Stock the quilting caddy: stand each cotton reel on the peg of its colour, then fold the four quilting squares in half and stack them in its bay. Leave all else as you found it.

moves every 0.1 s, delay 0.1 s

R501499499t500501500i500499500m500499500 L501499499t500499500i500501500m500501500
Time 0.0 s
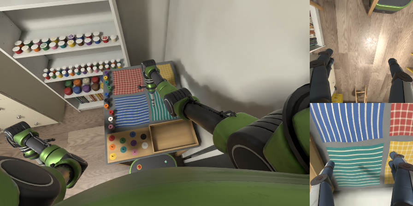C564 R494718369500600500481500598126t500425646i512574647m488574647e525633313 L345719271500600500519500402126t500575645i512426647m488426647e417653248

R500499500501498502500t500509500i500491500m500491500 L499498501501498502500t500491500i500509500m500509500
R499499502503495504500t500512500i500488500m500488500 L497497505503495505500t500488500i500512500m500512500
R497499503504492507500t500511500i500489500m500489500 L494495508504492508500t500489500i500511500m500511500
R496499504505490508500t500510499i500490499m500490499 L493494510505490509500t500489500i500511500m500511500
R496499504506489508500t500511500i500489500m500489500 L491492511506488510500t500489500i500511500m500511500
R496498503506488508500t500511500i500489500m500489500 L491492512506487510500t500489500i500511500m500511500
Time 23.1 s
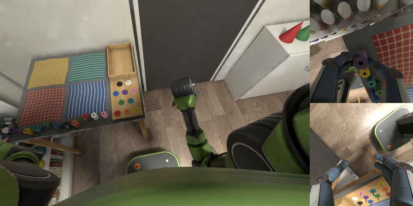C564 R530669341500600500467500405060t500461645i512538646m488538646e553655255 L304684301500600500521500598021t500521645i512482646m488482646e383632257

L541467520500501500500
L551478525
L558487528500502499500
L560491529500502499500
L560492530500502499500
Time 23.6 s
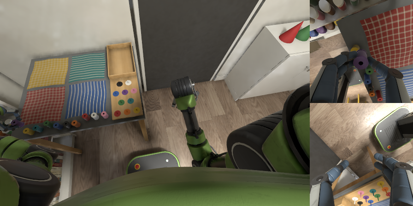C564 R530669341500600500467500405060t500461645i512538646m488538646e553655255 L319674309500600500522500597021t500521645i512482646m488482646e393638259

L561493530500502500500
L561494529
L561494529500502500500
L561495528
L562496528500502499500
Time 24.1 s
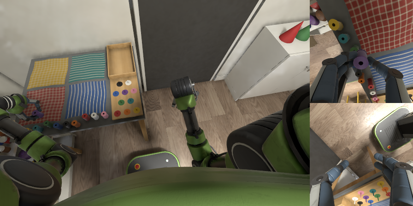C564 R529669341500600500467500405060t500461645i512538646m488538646e553655255 L343671321499600500525500597021t500521645i512482646m488482646e407645260

L562497528500502499500
L562497527500502499500
L562498527501503500500
L562499526501503500500
L562499526
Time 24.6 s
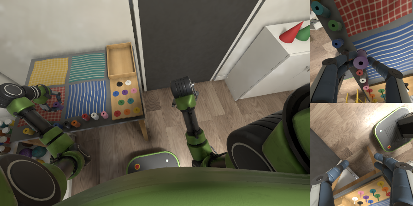C564 R529669341500600500467500405060t500461645i512538646m488538646e552655255 L367670333500600500528500596021t500521645i512482646m488482646e419649261

L562499526500502499500
L563499527500502499500
L562499527500503499500
L562499527
L562499526500502500500
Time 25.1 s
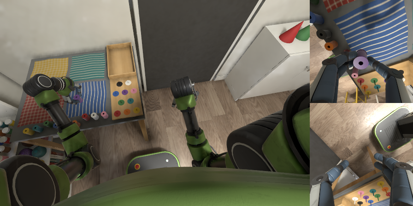C564 R529669341500600500467500405060t500461645i512538646m488538646e552655255 L394670345500600500531500595021t500521645i512482646m488482646e429651262

L562499526501502500500
L562499526501502500500
L562499526501502500500
L562499526500502499500
L562499526500503499500
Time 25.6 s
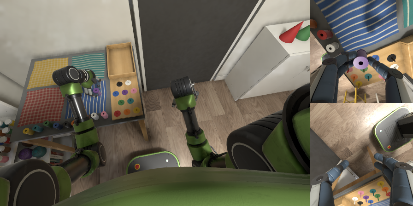C564 R529669341500600500467500405060t500461645i512538646m488538646e552655255 L419670357500600500534500594021t500521645i512482646m488482646e435651265

L561499526
L557499524501502500500
L552499521501502500500
L541499517
L531500512
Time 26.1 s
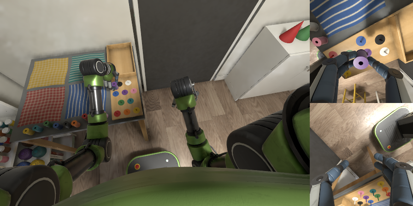C564 R529669341500600500467500405060t500461645i512538646m488538646e552655254 L440670366500600500536500593021t500521645i512482646m488482646e439649271

L518499507
L509499503
hold
hold
hold
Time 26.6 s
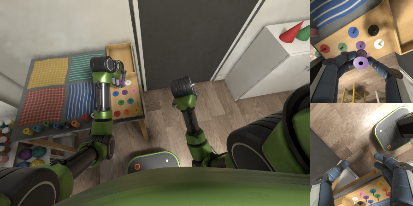C564 R529669341500600500467500405060t500461645i512538646m488538646e552655254 L448670370500600500537500593021t500521645i512482646m488482646e442648273

hold
hold
L499500498
Lm500516494
L499500498
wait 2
L500501499
L499504499
L499508498
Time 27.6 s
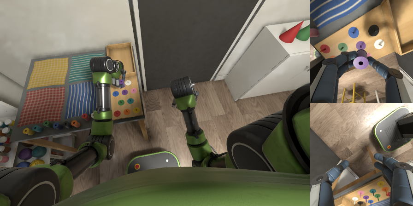C564 R529669341500600500467500405060t500461645i512538646m488538646e552655254 L448671369500600500537500593021t500521645i512482646m488482646e442648273

L498511498500501500500
L498514498
L498516498
L499517498
L500516499
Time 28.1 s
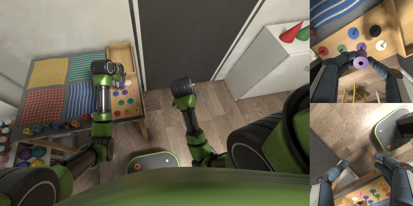C564 R529669341500600500467500405060t500461645i512538646m488538646e552655254 L447675369500600500538500593021t500521645i512482646m488482646e441649271

L500513499
L500509499
L500505499
hold
hold
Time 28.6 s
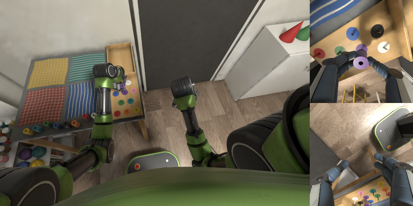C564 R529669341500600500467500405060t500461645i512538646m488538646e552655254 L447681369500600500538500592021t500521645i512482646m488482646e441650270

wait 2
L500500499
L500501499
L500503499
L500504499
L500506499
L501507499
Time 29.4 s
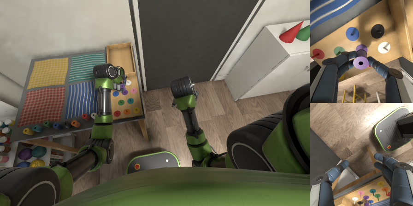C564 R529669341500600500467500405060t500461645i512538646m488538646e552655254 L447682369500600500538500592021t500521645i512482646m488482646e441650269

L501507499
L501507499
L500507499
L500507499
L500507499
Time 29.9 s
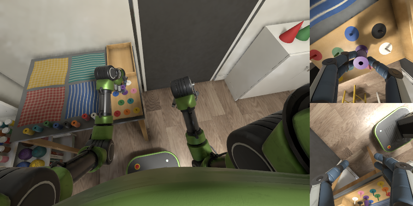C564 R529669341500600500467500405060t500461645i512538646m488538646e552655254 L447685369500600500538500592021t500521645i512482646m488482646e441650269

L500507499
L500507499
L500507499
L500507499
L500507499
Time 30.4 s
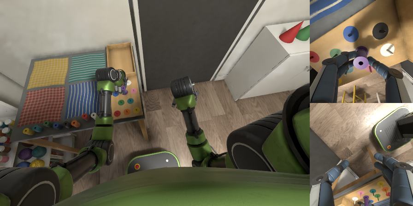C564 R529669341500600500467500405060t500461645i512538646m488538646e552655254 L447688369500600500538500592021t500521645i512482646m488482646e442650268

L500507499
L500506499
L500506499
L500505499
L500504499
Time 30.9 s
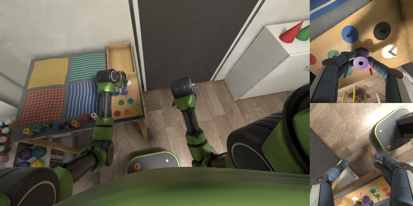C564 R529669341500600500467500405060t500461645i512538646m488538646e552655254 L447691369500600500538500592021t500521645i512482646m488482646e441650267

L500499499
hold
hold
hold
hold
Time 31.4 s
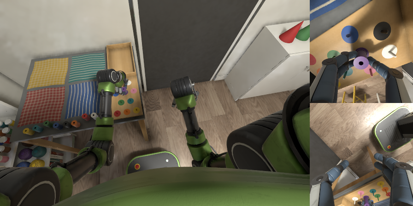C564 R529669341500600500467500405060t500461645i512538646m488538646e552655255 L447691369500600500538500592021t500521645i512483646m488482646e441650268

hold
Lt500489496i500509497m500511496
Lt500497499i500502499m500503499
Lt500501500i500499500m500499500
Lt500502500i500498500m500497500
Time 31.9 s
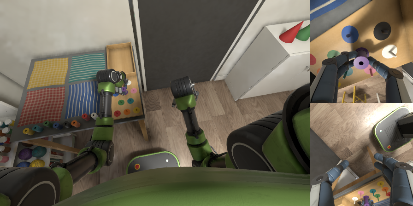C564 R529669341500600500467500405060t500461645i512538646m488538646e552655255 L447691369500600500538500592022t500522645i512482646m488482646e441650268

Lt500503500i500497500m500496500
Lt500505500i500493500m500493500
Lt500514500i500485500m500485500
Lt500510500m500488500
Li500491500
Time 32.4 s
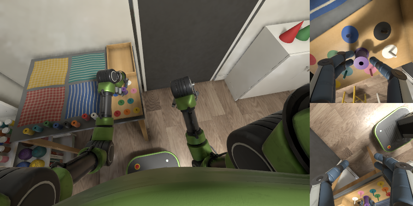C564 R529669341500600500467500405060t500461645i512538646m488538646e552655254 L447691369500600500538500592043t500531645i512472646m488471647e442650267

hold
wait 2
L500492499
L500483499
L500470499
L497461498
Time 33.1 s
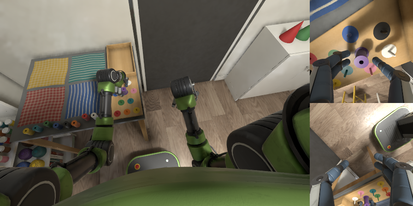C564 R529669341500600500467500405060t500461645i512538646m488538646e552655254 L447689369500600500538500592052t500535645i512466646m488466646e442650268

L484461491499499500500
L468467483499498500500
L453479475499497500500
L445489471500497500500
L442496469500497500500
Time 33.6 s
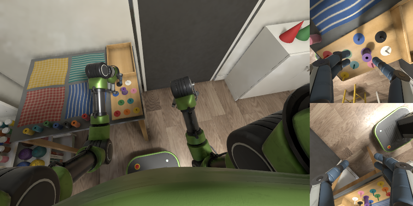C564 R529669341500600500467500405060t500461645i512538646m488538646e552655254 L439676365500600500536500593052t500535645i512466646m488466646e439650268

L440499469500497500500
L440500468500497501500
L440500468500497501500
L441500468499497501500
L440500469499497500500
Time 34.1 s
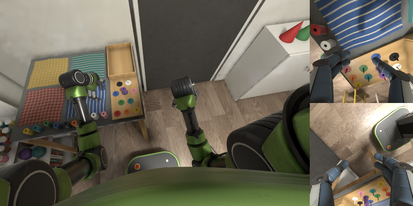C564 R529669341500600500467500405060t500461645i512538646m488538646e552655255 L416675352500600500532500595052t500535645i512466646m488466646e435652260

L440500469499497500500
L440500469500497500500
L441500468500497501500
L441499468500497501500
L441499468500497501500
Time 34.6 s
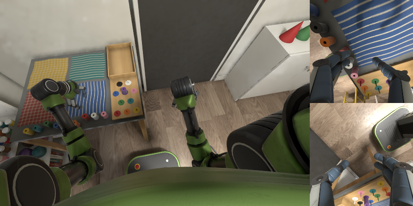C564 R529669341500600500467500405060t500461645i512538646m488538646e552655255 L391675340501600500528500596052t500535645i512466646m488466646e430652256

L440499469500497500500
L440500469500497500500
L440500469499497500500
L441499468499497501500
L441499468499497501500
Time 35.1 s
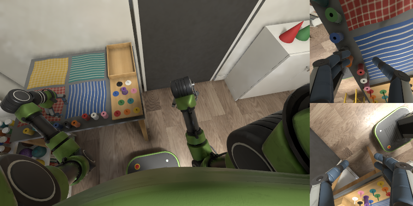C564 R529669341500600500467500405060t500461645i512538646m488538646e552655255 L367675328501600500524500597052t500535645i512466646m488466646e422651256

L441499468500497501500
L441499468500497501500
L441499468500497501500
L441499469500497500500
L441499469500496500500
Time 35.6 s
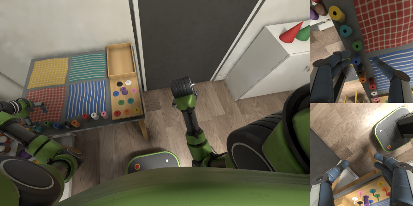C564 R529669341500600500467500405060t500461645i512538646m488538646e552655255 L343675315500600500520500598052t500535645i512466646m488466646e410647257

L442500469
L448506472500497501500
L457512477
L473518485
L487519492
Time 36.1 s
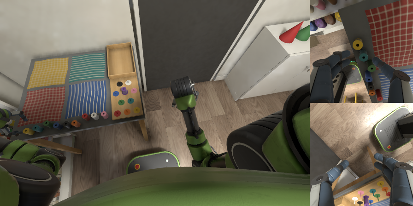C564 R529669341500600500467500405060t500461645i512538646m488538646e553655255 L319678303501600500516500599052t500535645i512466646m488466646e395640256

L496514496
hold
hold
hold
hold
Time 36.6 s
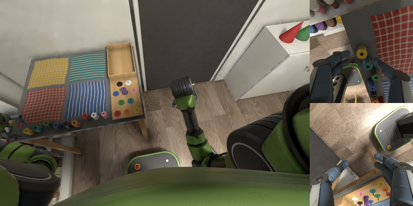C564 R530669341500600500467500405060t500461645i512538646m488538646e553655255 L317683301500600500516500599052t500535645i512466646m488466646e394640255

hold
hold
L502499500
L503498500
hold
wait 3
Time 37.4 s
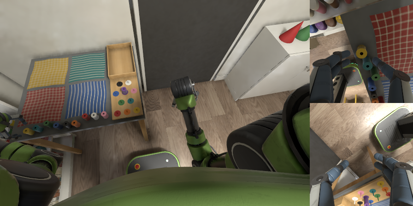C564 R530669341500600500467500405060t500461645i512538646m488538646e553655255 L317683301500600500516500599052t500535645i512466646m488466646e395640255

L501506500
L501513500
L501519500500499500500
L501521500
L501522500
L501521499
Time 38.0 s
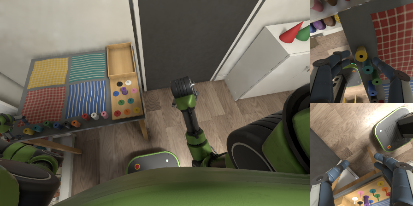C564 R530669341500600500467500405060t500461645i512538646m488538646e553655255 L317688302500600500515500599052t500535645i512466646m488466646e395641255

L501514499
L501507499
hold
Lt500496500i500504500m500504500
Li500505500m500505500
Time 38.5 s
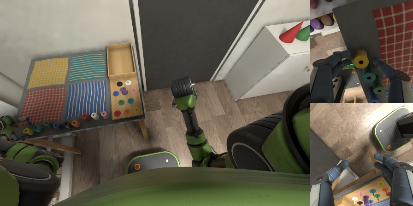C564 R530669341500600500467500405060t500461645i512538646m488538646e553655255 L317694302500600500515500599052t500535645i512466646m488466646e396641255

hold
Lt500496500i500505500m500505500
Lt500496500i500505500m500505500
Li500505500m500505500
Lt500496500i500505500m500505500
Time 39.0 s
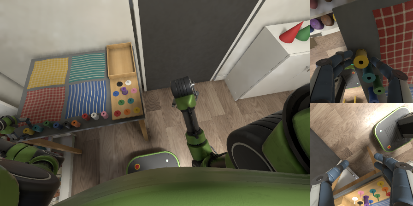C564 R530669341500600500467500405060t500461645i512538646m488538646e553655255 L317694302500600500515500599040t500529645i512472646m488472647e396641255

Lt500496500i500505500m500505500
Li500505500m500505500
Lt500496500i500505500m500505500
Lt500496500i500505500m500505500
Li500505500m500505500
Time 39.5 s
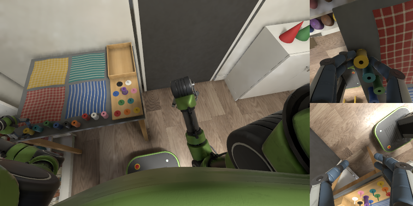C564 R530669341500600500467500405060t500461645i512538646m488538646e553655255 L317694302500600500515500599027t500524645i512480647m488480647e396641255

Lt500501500i500501500m500501500
Lt500493498i500505498m500505498
Lt500486495i500510496m500510496
Lt500480493i500514495m500514495
Li500514495
Lt500488496i500511497m500509497
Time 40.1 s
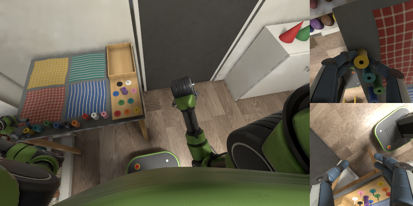C564 R530669341500600500467500405060t500461645i512538646m488538646e553655255 L317694302500600500515500599023t500522644i512481646m488482646e396641255

hold
hold
L501491499i500511496
L501482499
L501469499
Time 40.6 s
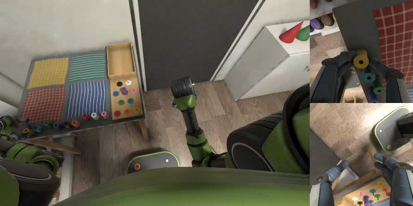C564 R530669341500600500467500405060t500461645i512538646m488538646e553655255 L317693302500600500515500599023t500522644i512481647m488482646e396641255

L503459499501501500500
L511453501501502500500
L523454504500503500500
L540467509500504500500t500487496i500512496m500510497
L554482512500504500500t500486495i500513495m500512496
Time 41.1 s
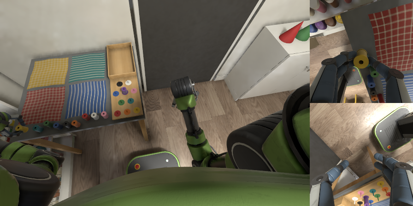C564 R530669341500600500467500405060t500461645i512538646m488538646e553655255 L320678302500600500517500599023t500522644i512481647m488482646e396641255

L564493513500505500500t500484494i500515494m500513495
L567497513500505500500t500483494i500516494m500514495
L567499514500505499500
L567499514500505499500
L567500514500505499500
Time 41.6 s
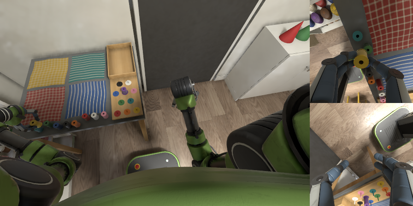C564 R529669341500600500467500405060t500461645i512538646m488538646e552655255 L343674308499600500523500597023t500522644i512481646m488482646e412649254

L568499514500505499500t500485495i500513495m500511496
L568499514500506500500t500484494i500515494m500513495
L567499514500506500500t500485495i500513495m500511496
L567499514500505499500t500487496i500512496m500510497
L567499514501505499500t500488496
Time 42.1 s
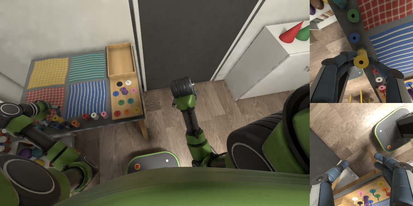C564 R529669341500600500467500405060t500461645i512538646m488538646e552655255 L370674314499600500531500595023t500522644i512481646m488482646e428653249

L567499514501505499500
L567499513501505499500t500486495i500513495m500511496
L567499513500505500500t500487496i500512496m500510497
L567500513500505500500t500486495i500513495m500511496
L567500514500506500500t500487496i500512496m500510497
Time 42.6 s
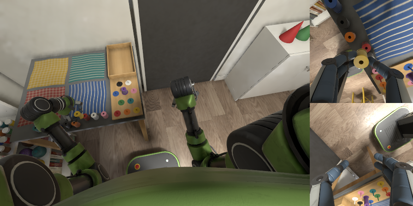C564 R529669341500600500467500405060t500461645i512538646m488538646e552655255 L397674320500600500537500593023t500522645i512481646m488482646e439655242

L567500514500506499500t500488496i500511496m500509497
L566499514501506499500t500487495i500513495m500511496
L566499514501505499500t500485495i500514495m500512496
L566499514501505499500t500483494i500516494m500514495
L567499514500505499500
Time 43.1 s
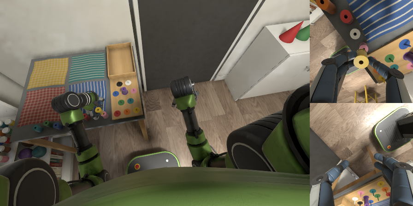C564 R529669341500600500467500405060t500461645i512538646m488538646e552655255 L424674326499600500544500590023t500522644i512481646m488482646e442655237

L567500514500505499500
L567500514500505499500
L567499514501505499500
L565500513501506499500
L559502511501505499500
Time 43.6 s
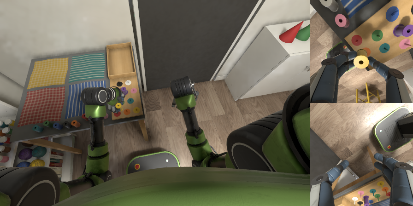C564 R529669341500600500467500405060t500461645i512538646m488538646e552655255 L451674333499600500550501586023t500522644i512481646m488483646e442655240

L550506510500504499500
L534512506
L518516503t500488496i500511496m500509497
L507514500t500489497
hold
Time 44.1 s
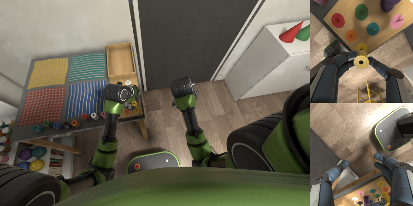C564 R529669341500600500467500405060t500461645i512538646m488538646e552655255 L469677337500600500555500584023t500522644i512481646m488482646e443655244

hold
hold
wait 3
L499500499
L498500499
hold
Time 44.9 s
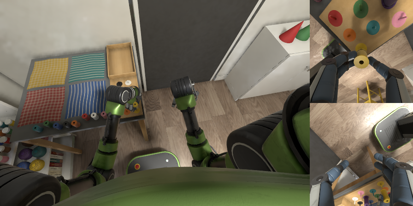C564 R529669341500600500467500405060t500461645i512538646m488538646e552655255 L469680337500600500555500584023t500522645i512481646m488483646e443655243

hold
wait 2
L500500499
L500501500
L499503500501500501500
L499505500
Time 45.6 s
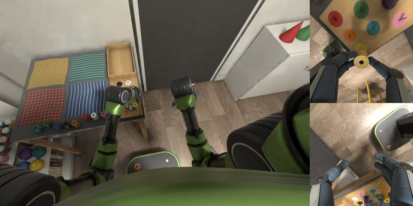C564 R529669341500600500467500405060t500461645i512538646m488538646e552655255 L469680337500600500555500584023t500522645i512481646m488483646e443655243

L499506500
L499506500
L499506499
L499507499
L500507499
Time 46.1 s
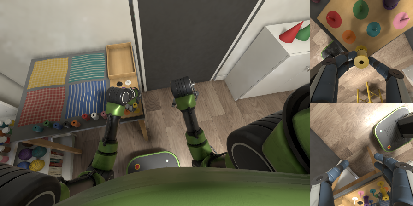C564 R529669341500600500467500405060t500461645i512538646m488538646e552655255 L469683337499600501555500584023t500522645i512481646m488483646e443655242

L500507499
L500499499t500487496
Lt500486495i500512496m500510497
hold
hold
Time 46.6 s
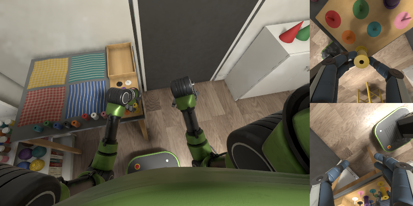C564 R529669341500600500467500405060t500461645i512538646m488538646e552655255 L469683337500600501555500584023t500522645i512481646m488483646e443655242

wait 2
Lt500488496i500511496m500508497
L501500498
L501499498499500500500
L502499497
L502500497
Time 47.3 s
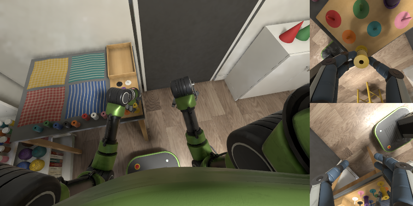C564 R529669341500600500467500405060t500461645i512538646m488538646e552655255 L469683337500600500555500584023t500522645i512481646m488483646e443655242

L502502497
L501504498
L500506499
L500506499
L500507499
